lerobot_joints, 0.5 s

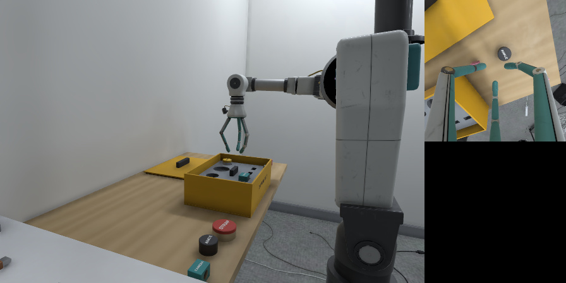R joints 101 84 -95 87 -89 92 -32, 466 -533 90, -2 1 -100, -82 -57 1, 50, tips 0 -32 199, 27 16 200, -27 15 199. Torso joints 286. Base. Camera 79 539 343, 42 -89 -19, -90 -43 2
{"j1.pos": 101.3, "j2.pos": 84.4, "j3.pos": -95.2, "j4.pos": 87.4, "j5.pos": -89.3, "j6.pos": 91.9, "j7.pos": -32.0, "grip.pos": 29, "thumb_x.pos": 0.0, "thumb_y.pos": -31.8, "thumb_z.pos": 199.5, "index_x.pos": 27.1, "index_y.pos": 15.8, "index_z.pos": 199.7, "middle_x.pos": -27.0, "middle_y.pos": 15.4, "middle_z.pos": 199.5, "t1.pos": 286.2, "forward.pos": 0.0, "left.pos": 0.0, "turn_left.pos": 0.0}

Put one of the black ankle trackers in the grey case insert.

{"j1.pos": 106.5, "j2.pos": 82.7, "j3.pos": -104.7, "j4.pos": 80.0, "j5.pos": -88.6, "j6.pos": 86.8, "j7.pos": -37.9, "grip.pos": 28, "thumb_x.pos": 0.0, "thumb_y.pos": -31.8, "thumb_z.pos": 199.4, "index_x.pos": 26.8, "index_y.pos": 15.5, "index_z.pos": 199.8, "middle_x.pos": -27.1, "middle_y.pos": 15.4, "middle_z.pos": 199.4, "t1.pos": 285.5, "forward.pos": 0.0, "left.pos": 0.1, "turn_left.pos": 0.0}
